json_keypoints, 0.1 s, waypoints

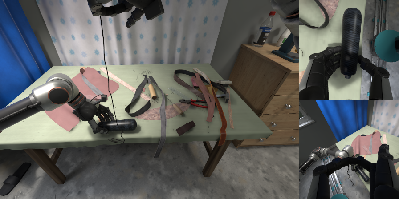R 494 12 447, 52 72 -45, 76 -64 -14, 0, tips 0 -7 128, 23 84 143, 0 4 131, -23 89 140. L 564 80 31, -6 -47 -88, -99 13 0, 39, tips 0 29 144, 23 -26 146, 0 -28 147, -23 -25 146. Base. Head -12 38. Camera 135 -18 484, 77 -16 -62, -21 -98 0
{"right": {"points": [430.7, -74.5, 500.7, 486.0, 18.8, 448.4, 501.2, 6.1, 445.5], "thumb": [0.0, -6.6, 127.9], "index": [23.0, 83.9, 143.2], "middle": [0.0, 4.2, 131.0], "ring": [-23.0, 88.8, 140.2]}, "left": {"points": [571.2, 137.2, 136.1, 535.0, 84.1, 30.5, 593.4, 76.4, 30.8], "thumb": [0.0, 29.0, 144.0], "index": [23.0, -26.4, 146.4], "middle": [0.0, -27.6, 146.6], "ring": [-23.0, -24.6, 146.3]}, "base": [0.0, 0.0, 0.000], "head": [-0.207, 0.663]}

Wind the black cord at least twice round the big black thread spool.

{"right": {"points": [442.4, -84.3, 560.0, 488.0, 16.7, 512.9, 504.5, 5.8, 509.8], "thumb": [0.0, 10.0, 115.7], "index": [23.0, 88.1, 140.5], "middle": [0.0, -23.4, 106.4], "ring": [-23.0, 89.3, 140.0]}, "left": {"points": [571.3, 137.5, 136.1, 542.0, 82.8, 31.1, 585.7, 77.1, 31.1], "thumb": [0.0, -1.3, 131.7], "index": [23.0, -9.3, 141.3], "middle": [0.0, -11.0, 141.9], "ring": [-23.0, -8.4, 141.4]}, "base": [0.0, 0.0, 0.001]}
